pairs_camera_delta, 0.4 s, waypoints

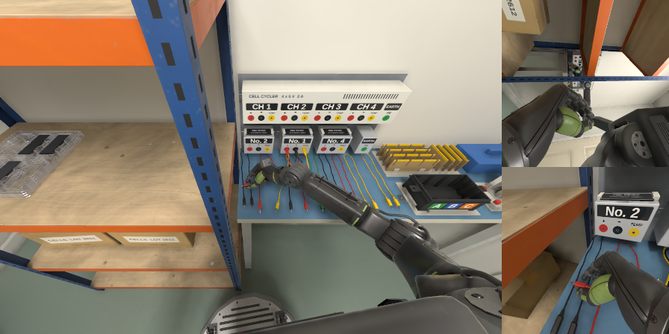R -8 62 736, -63 60 50, -11 -70 70, 7, tips 15 31 125, 16 62 126, 6 44 74, -10 40 66, -21 39 60. L -217 416 380, 75 -48 -46, -7 64 -77, 10, tips 15 -34 125, 21 -59 126, 4 -59 126, -13 -60 122, -28 -62 109. Base. Head -9 49. Camera 608, 0 -66 -75

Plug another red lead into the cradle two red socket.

R: position x=+0 y=+2 z=+0 rotation rx=-0.3 ry=+0.1 rz=-0.2 grip=+1 thumb thumb_x=-1 thumb_y=+0 thumb_z=+0 index index_x=+0 index_y=+1 index_z=+0 middle middle_x=+0 middle_y=+0 middle_z=+0 ring ring_x=+0 ring_y=-1 ring_z=+0 little little_x=+0 little_y=-1 little_z=+0 | L: position x=+0 y=+0 z=+0 rotation rx=-0.1 ry=+0.1 rz=+0.0 grip=-1 thumb thumb_x=+0 thumb_y=+0 thumb_z=+0 middle middle_x=+0 middle_y=+0 middle_z=+0 ring ring_x=+0 ring_y=+0 ring_z=+0 little little_x=+0 little_y=+0 little_z=+0 | base forward=+0 left=+0 turn_left=+0.0
